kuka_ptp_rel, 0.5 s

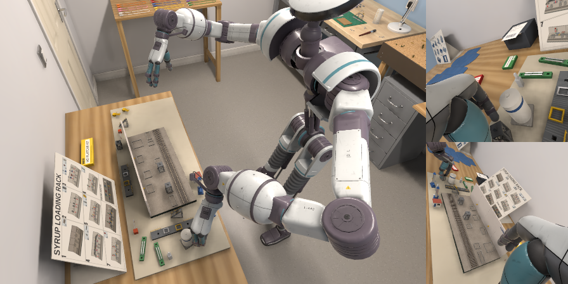R joints 35 66 -3 118 87 -82 -13, 559 -379 1164, 1 0 -100, 70 71 1, 119, tips 21 -14 152, 30 130 154, 6 130 155. L joints 97 61 -111 121 38 -90 123, 589 345 933, 3 4 -100, -61 -79 -5, 21, tips 22 -29 153, 23 -87 155, 9 -54 93. Torso joints 542. Base. Camera 691 805 1958, -21 -64 -74, -95 32 -1

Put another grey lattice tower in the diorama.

L: PTP_REL {A1 1.09, A2 -0.08, A3 -1.09, A4 -0.10, A5 1.01, A6 0.56, A7 -0.02}
L: GRIP(14.3)
L: SET_thumb({thumb_x -0.9, thumb_y -4.9, thumb_z 0.0})
L: SET_index({index_x 0.1, index_y 3.8, index_z 0.1})
